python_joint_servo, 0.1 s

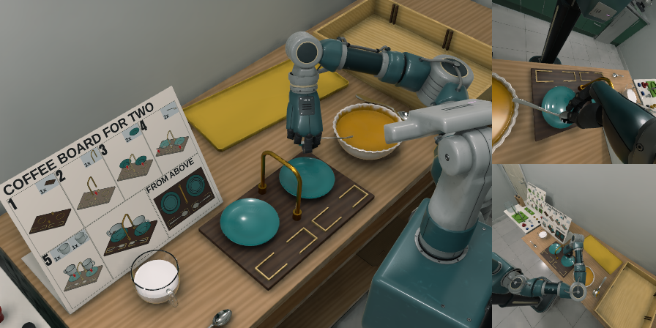R joints 89 66 -75 101 119 -104 -87, 432 -267 121, 13 -15 -98, -62 76 -19, 0, tips 15 42 124, 25 53 126, 6 55 125, -10 43 56, -22 42 51. Torso joints 615. Base. Camera -22 625 1090, 40 -56 -72, -82 -57 -1
arm.servo_j([1.546, 1.147, -1.301, 1.764, 2.069, -1.817, -1.523])
arm.gripper.move(0.000)
arm.move_thumb(0.015, 0.042, 0.124)
arm.move_index(0.025, 0.053, 0.126)
arm.move_middle(0.006, 0.055, 0.125)
arm.move_ring(-0.010, 0.043, 0.056)
arm.move_little(-0.022, 0.042, 0.051)
torso.move(0.615)
base.move(0.000, 0.000, 0.000)

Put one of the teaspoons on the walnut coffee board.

arm.servo_j([1.530, 1.190, -1.282, 1.929, 2.127, -1.839, -1.561])
arm.move_thumb(0.016, 0.050, 0.122)
arm.move_index(0.023, 0.048, 0.124)
arm.move_middle(0.006, 0.051, 0.123)
arm.move_little(-0.021, 0.041, 0.051)
